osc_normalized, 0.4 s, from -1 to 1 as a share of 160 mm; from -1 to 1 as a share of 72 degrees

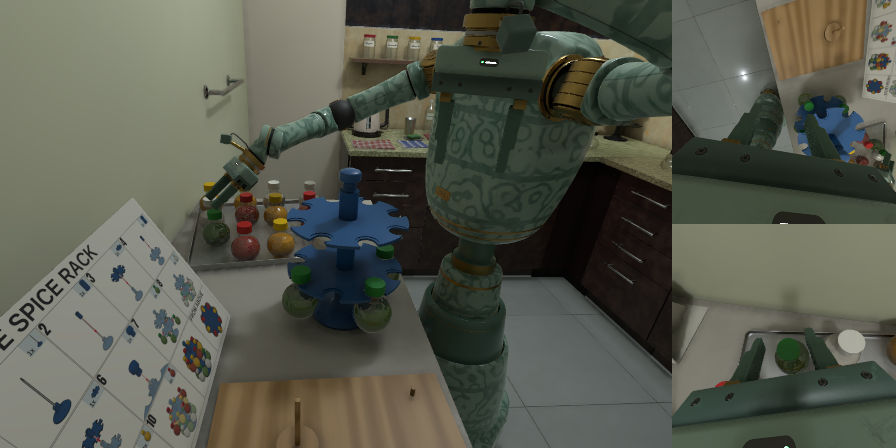R 699 -195 132, 75 10 -66, 13 -99 0, 56. L 422 403 391, 1 -1 -100, 75 -67 1, 60. Base. Camera 738 778 510, -33 -84 -42, -94 34 4

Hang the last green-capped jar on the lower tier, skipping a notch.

[0.002, -0.001, -0.180, 0.000, 0.000, 0.000, -0.02, 0.000, 0.000, 0.000, 0.000, 0.000, 0.000, -0.09, 0.000, 0.000, 0.000]
